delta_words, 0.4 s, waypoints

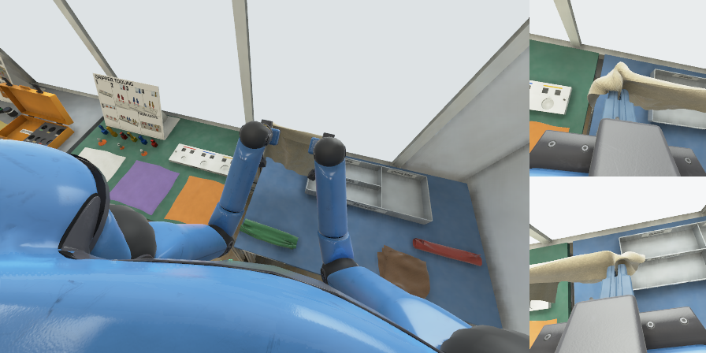R 206 556 456, 21 71 67, 96 0 -29, 3. L 20 556 513, 21 71 67, 96 -1 -29, 3. Base. Camera 932, 0 86 51, 100 0 0

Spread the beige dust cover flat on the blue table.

R right 0 tipaway 0 close 3 L right 0 close 1 B500500500
